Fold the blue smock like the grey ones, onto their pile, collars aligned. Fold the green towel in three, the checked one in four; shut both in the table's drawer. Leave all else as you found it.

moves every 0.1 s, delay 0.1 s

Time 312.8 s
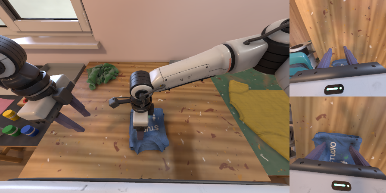C550 R493616300496600500499500600100e567524301 L442591293514599500500500600049e367537258

R504501499499504499500
R506502499499507499500
R509502498499509499500
R511502498499511499500
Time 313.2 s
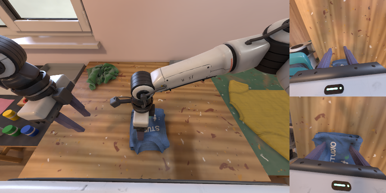C550 R495616300497600500506500600100e568523301 L442591293514599500500500600049e368537258

R511502498499512499500
R511502498499512499500
R511503498499512499500
R512503497499512499500
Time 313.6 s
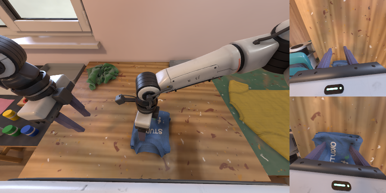C550 R499616299497600500522500597100e571523301 L442591293514599500500500600049e367537258

R512502497499512499500
R513502497498512498500
R513502497498512498500
R513502497498512498500
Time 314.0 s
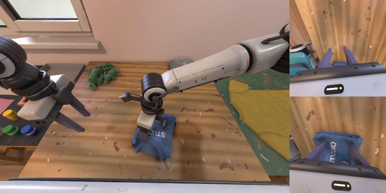C550 R503616298499600500539500592100e574522300 L442591293514599500500500600049e367537258

R513502496498512498500
R513502496498512498500
R513502496498512499500
R513502496497512499500
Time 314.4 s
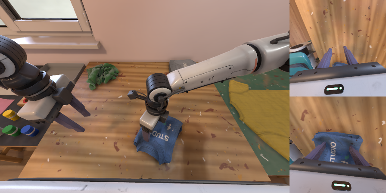C550 R508616297500600499554501584100e578522299 L442591293514599500500500600049e367537258

R514502496497512498500
R513502496498511498500
R511502497498510499500
R509502497498508499500
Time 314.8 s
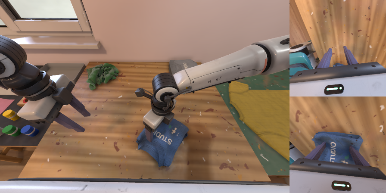C550 R513616296502600497567501574100e582522298 L442591293514599500500500600049e368537258

hold
hold
R502502499
hold
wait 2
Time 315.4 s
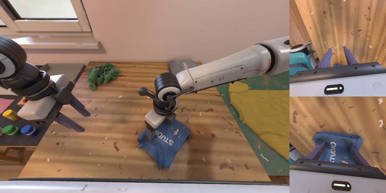C550 R514616295502600496571501571100e583521298 L442591293514599500500500600049e367537258

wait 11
R502502499499501500500
R504502498499503500500
R507502497498506499500
R511502497498508498500
R513502496498510498500
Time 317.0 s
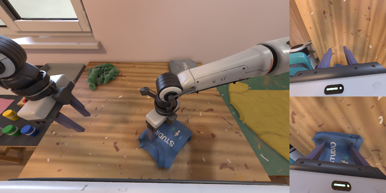C550 R516616295503600495574501567100e584521297 L442591293514599500500500600049e367537258

R514502495498511498500
R514502496498511497500
R514501496498511497500
R514501496498511498500
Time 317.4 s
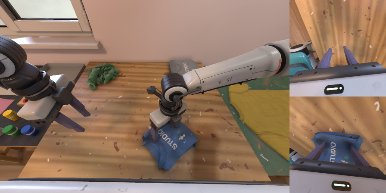C550 R521616293506600493584499555100e587521296 L442591293514599500500500600049e367537258

R515501496498511498500
R515501496498511497500
R514501495498511497500
R513501495498510497500
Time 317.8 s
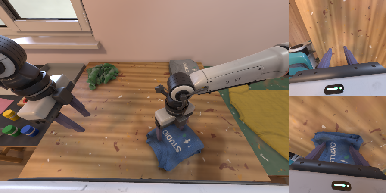C550 R527616292507599490591497540100e591521294 L442591293514599500500500600049e367537258

R513500494498510498500
R513500494497511499500
R513501493497511499500
R512501493497511499500
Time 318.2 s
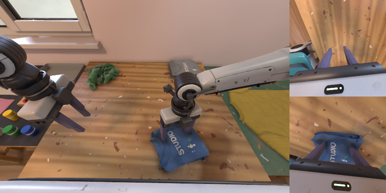C550 R532616290508599486597496526100e596521292 L442591293514599500500500600049e367537258

R512500493497511499500
R512500492497511499500
R512501492497510499500
R512501492497510499500
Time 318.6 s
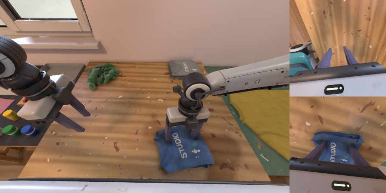C550 R537615287506598481599496510100e601521289 L442591293514599500500500600049e367537258

R511500489497509499500
R510499486497507499500
R509499484496505499500
R508499482496503499500
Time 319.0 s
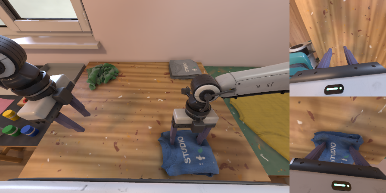C550 R542615282504597476600495498100e607522285 L442591293514599500500500600049e367537258

R505499479497501500500
R503498479497501500500
R501497482497500500500
R500498486
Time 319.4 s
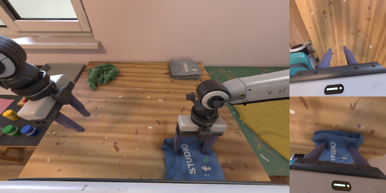C550 R544614273504596471600495496100e610523282 L442591293514599500500500600049e367537258

R500499492499500500500
hold
hold
hold
hold
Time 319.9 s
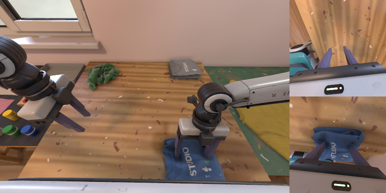C551 R544614270504595470600495497100e611523282 L442591293514599500500500600049e367537258

hold
R500495500
R499489501
R499483502
R499478504500499500490
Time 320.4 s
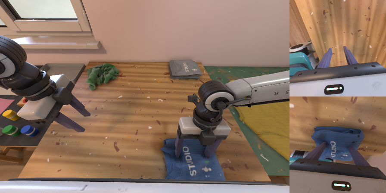C551 R543612271504595470600495497100e611522281 L442591293514599500500500600049e367537258

R500474506503495501491
R500472508507491503484
R500473508508489504500
R500477508507490503480
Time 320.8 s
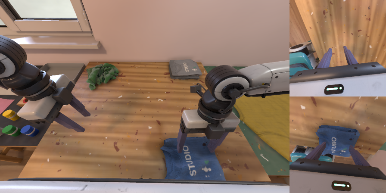C551 R543599274504597478600498506091e614515277 L442591293514599500500500600049e367537258

R500482507506492502500
R500487505504494502500
R500494502502497501500
hold
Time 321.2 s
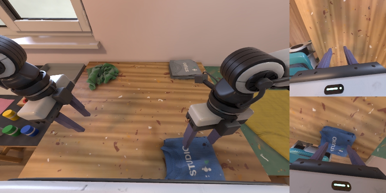C551 R543592276502599485599500516080e615513274 L442591293514599500500500600049e367537258

hold
hold
B498500505
B494500515
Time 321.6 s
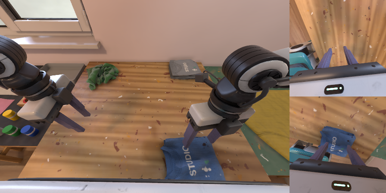C551 R543592276502599486599500517080e615513274 L442591293514599500500500600049e367537258

B490500526
R499499500 L499500499 B486500535
L499500499 B482499544
B479499553
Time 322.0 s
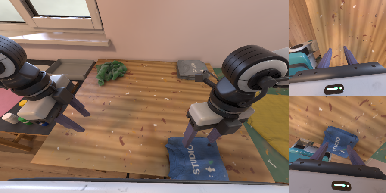C551 R543592276502599486599500517080e615513274 L442591293514599500500500600049e367537257

B476499561
B473498567
R499500500 B471498572
L500500499 B470498575
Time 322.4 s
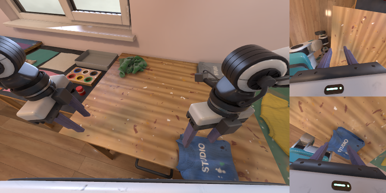C551 R543592276502599486599500517080e615512274 L442591293514599500500500600049e367537257

B469498578
B469497579
B469497579
B469498577
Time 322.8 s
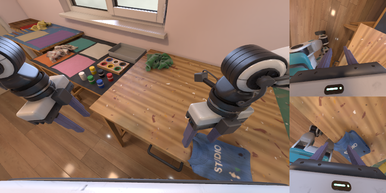C550 R543592276503599486599500517080e616512273 L442591293514599500500500600049e369537263

B471498574
B473498569
B475499563
B477499556
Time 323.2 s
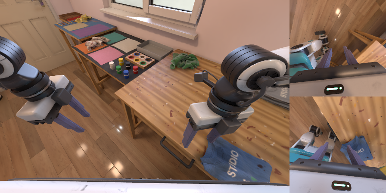C550 R543592276503599486599500517080e616512273 L442591293514599500500500600049e368537262

B481499548
R501500500 B485499540
L501500501 B488500530
B492500520
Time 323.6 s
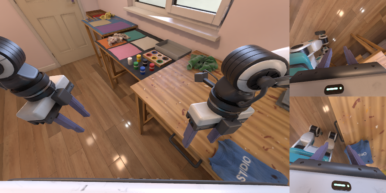C550 R543592276503599486599500517080e615513274 L442591293514599500500500600049e368537259

B496500509
R501501500 L501500501 B498500499
B496500488
B492500478
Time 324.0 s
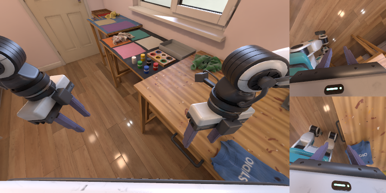C551 R543592276503599486599500517080e615513274 L442591293514599500500500600049e367537257

B487500468
L501499500 B483501458
B479501450
B476501442
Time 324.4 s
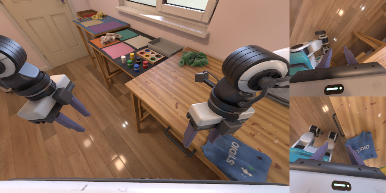C551 R543592276502599486599500517080e615513274 L442590293514599500500500600049e368537258

R501499499 L500500500 B474502435
B472502430
B470502426
B469502423
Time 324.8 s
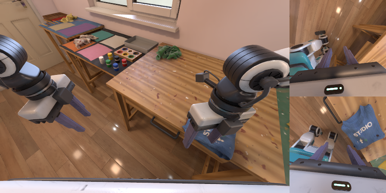C551 R544592276502599486599500517080e613513279 L442591293514599500500500600049e366537256

L501500500500501500500 B469502421
L500500500 B469502421
B469502423
B470502426
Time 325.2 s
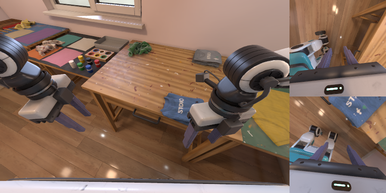C551 R543592276502599486599500517080e613513279 L442591293514599500501500600049e366537256

B472502429
B474502434
B476502442
B480501450
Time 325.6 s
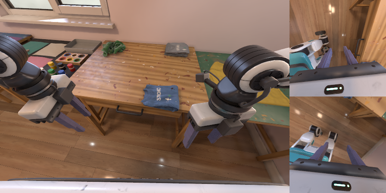C551 R543592276502599486599500517080e614513278 L442591293514599500501500600049e367537257

B483501458
B487500467
R499500501 L499500500500499500500 B491500477
B495500487
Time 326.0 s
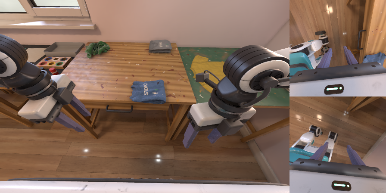C550 R543592276502599486599500517080e615513275 L442590293514599500501500600049e367537258

L499501500
hold
hold
hold
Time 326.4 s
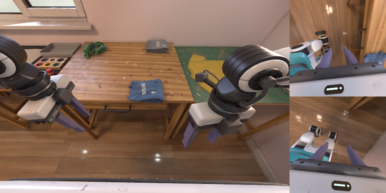C551 R543592276502599486599500517080e615513274 L442591293514599500500500600049e368537258

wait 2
R497501500500500501500
R491502500499499503500
R485504499498499506500
R479506499497498509500
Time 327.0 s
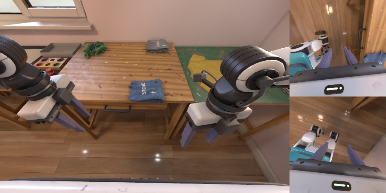C550 R541592276499599485598503518080e615513275 L442591293514599500500500600049e367537258

R473507499497498512500e499508504
R467507498497498514500e497510506
R461506499497498516500e498512507
R455504500497498519500e497515508
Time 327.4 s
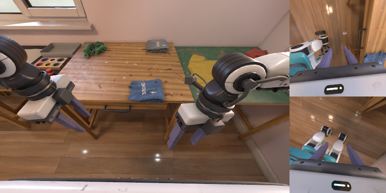C550 R528595275482596480595522520080e614517277 L442591293514599500500500600049e368537258

R451502501497498521500e498518508
R448500503498500524500e495520507
R445497505498501525500e497522507
R444494509499502527500e496524507
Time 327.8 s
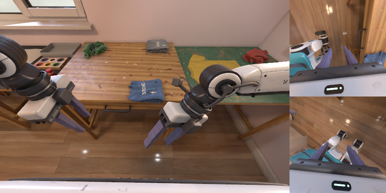C551 R506596276453585475583552520080e611524281 L442591293514599500500500600049e368537258

R444490513500504528500e495529507
R446487518501507528500e496529505
R450485523502509528500e493532504
R455484529503512528500e495535501
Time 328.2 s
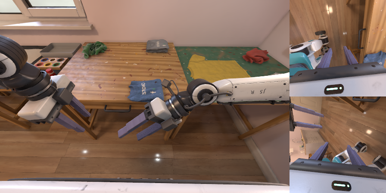C550 R482591282422559480557581516080e608535285 L442591293514599500500500600049e367537258

R462484534505515527500e494535499
R470485539506518525500e493534498
R478488542505520524500e492535496
R487493542504522522500e491536494
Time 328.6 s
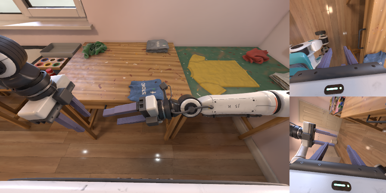C550 R466585298403525503525596512080e605550285 L442591293514599500500500600049e368537258

R496497540503524519500e491535492
R505505540502526515500
R511509534501526513500
R517513529499526512500
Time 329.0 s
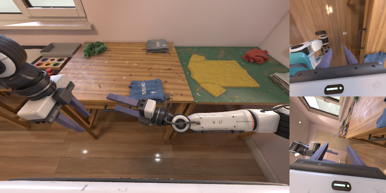C551 R466585315407499538503599511080e601566282 L442591293514599500500500600049e368537258

R523517524498526510500e490531484
R527521519498525507500e490528484
R530524514498525505500e490527483
R533526510497525504500e490526482
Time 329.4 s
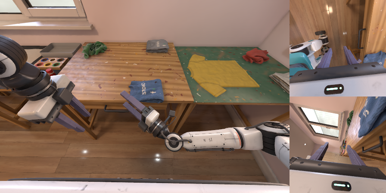C550 R476593324429489569494599509080e597579275 L442591293514599500500500600049e368537258

R534526505497523502500e491523481
R534526500496522500500e492521481
R533524496496520500500e492519482
R531523493497518499500e492516483
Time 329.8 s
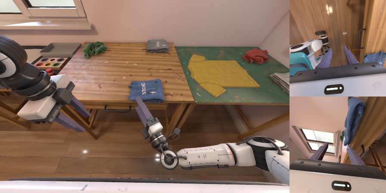C550 R492606325459493591495600506080e592591265 L442591293514599500500500600049e368537258

R528521492497516498500e493514485
R525518491497514498500e493512486
R521515491497512498500e495510488
R517512491498509498500e495507491
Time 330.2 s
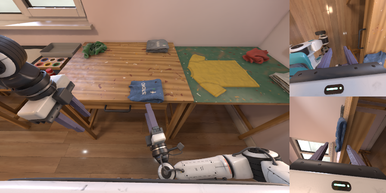C551 R503613322478497597498600503080e591596260 L442591293514599500500500600049e368537258

R513509493498507499500
R508506495498505500500
hold
R501501500
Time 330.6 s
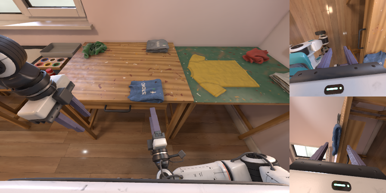C550 R507617319487500599500600500080e589598257 L442591293514599500500500600049e368537258

hold
hold
hold
L503504503502501500503
L508508506504501499506
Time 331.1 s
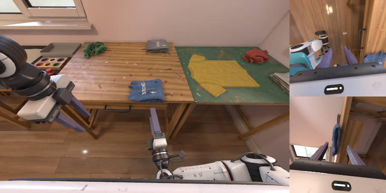C550 R508617319487500599500600500080e589598256 L442591293514599500500500600049e368537258

L512512510507502498500
L515516514509503498511
L519520517511503497500
L523523520513504497506
